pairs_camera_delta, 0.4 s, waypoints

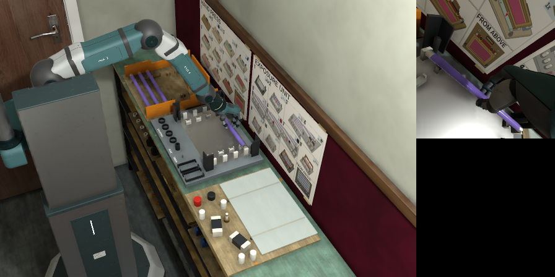R 92 -53 2035, 1 75 66, 92 -27 29, 11, tips 15 31 124, 21 56 125, 5 57 125. Base. Camera 2225, 0 -73 -68

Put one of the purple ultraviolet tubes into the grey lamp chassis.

position x=+0 y=+6 z=+6 rotation rx=+0.1 ry=-0.1 rz=+0.0 grip=-11 thumb thumb_x=+0 thumb_y=+12 thumb_z=-3 index index_x=+0 index_y=-8 index_z=-3 middle middle_x=-1 middle_y=-4 middle_z=-2
